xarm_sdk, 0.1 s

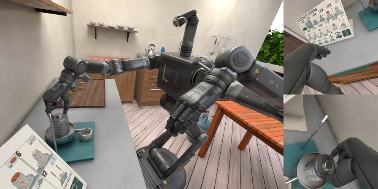R 683 -3 166, -1 -1 -100, 90 43 -1, 23, tips 15 20 125, 15 73 125, 7 43 69, -10 41 60, -22 40 54. L 344 367 294, 0 0 -100, -100 1 0, 96, tips 15 12 123, 21 -106 124, 4 -106 125, -13 -107 122, -28 -104 102. Base. Camera 657 587 535, -50 -76 -42, -86 49 13
right.set_servo_cartesian([683.1, -3.2, 166.0, -179.3, 0.1, 115.6])
right.set_gripper_position(202)
right.move_thumb(15.0, 20.4, 124.5)
right.move_index(15.3, 73.2, 125.3)
right.move_middle(6.6, 43.1, 68.6)
right.move_ring(-10.0, 41.3, 59.8)
right.move_little(-21.9, 39.7, 53.8)
left.set_servo_cartesian([344.5, 367.2, 294.0, 179.9, 0.0, -90.4])
left.set_gripper_position(850)
left.move_thumb(15.1, 12.0, 123.1)
left.move_index(21.1, -105.7, 124.2)
left.move_middle(4.0, -106.2, 125.3)
left.move_ring(-12.5, -106.9, 121.6)
left.move_little(-28.1, -104.4, 102.2)
base.move(0.0, 0.0, 0.0)

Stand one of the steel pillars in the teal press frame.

right.set_servo_cartesian([683.0, -3.1, 165.9, -179.3, 0.1, 115.6])
right.set_gripper_position(211)
right.move_thumb(15.1, 19.5, 124.5)
right.move_index(15.3, 73.7, 125.3)
right.move_middle(6.6, 43.5, 73.6)
right.move_ring(-10.0, 40.4, 65.5)
right.move_little(-20.8, 39.1, 58.7)
base.move(0.2, 0.1, 0.0)
